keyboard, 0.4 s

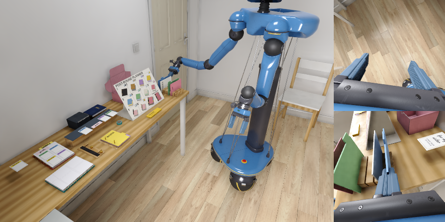R -14 820 2009, -54 53 -66, -77 0 63, 3. L 379 777 1080, -30 89 -35, -37 23 90, 94. Base. Camera 919, -2 51 86, 100 4 0

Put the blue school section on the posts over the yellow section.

R> r15 x3
